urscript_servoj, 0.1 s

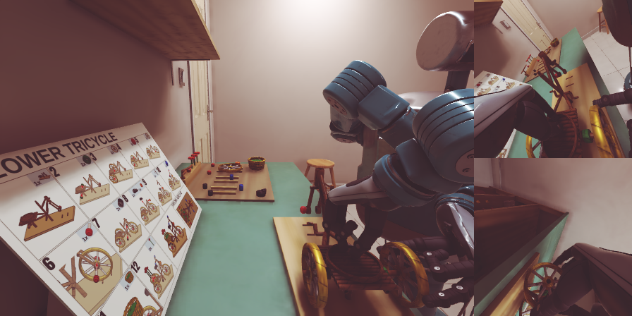R joints 132 -12 -122 112 47 -97 64, 538 -1 862, 62 -66 -41, 73 69 0, 60, tips 14 -5 124, 15 94 125, 6 46 63. L joints 102 -1 -65 52 100 -85 -54, 579 -75 892, 0 0 -100, 29 96 0, 0, tips 15 -37 124, 16 -56 125, 6 -44 74. Torso joints 136. Base. Camera 923 10 1121, -69 -67 -25, -69 72 -1
servoj([2.3019, -0.2073, -2.1326, 1.9540, 0.8162, -1.6883, 1.1210]) # right
rq_move(95) # right
set_thumb([0.014, -0.005, 0.124]) # right
set_index([0.015, 0.094, 0.125]) # right
set_middle([0.006, 0.046, 0.063]) # right
servoj([1.7850, -0.0220, -1.1269, 0.9121, 1.7522, -1.4853, -0.9479]) # left
rq_move(255) # left
set_thumb([0.015, -0.037, 0.124]) # left
set_index([0.016, -0.056, 0.125]) # left
set_middle([0.006, -0.044, 0.074]) # left
set_torso([0.136])
set_base([0.000, 0.000, 0.0000])

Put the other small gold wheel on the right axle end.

servoj([2.3020, -0.2061, -2.1325, 1.9534, 0.8157, -1.6871, 1.1198]) # right
rq_move(135) # right
set_thumb([0.014, 0.009, 0.126]) # right
set_index([0.016, 0.079, 0.126]) # right
servoj([1.7792, -0.0227, -1.1312, 0.9093, 1.7478, -1.4823, -0.9521]) # left
rq_move(254) # left
set_thumb([0.015, -0.036, 0.124]) # left
set_index([0.016, -0.058, 0.126]) # left
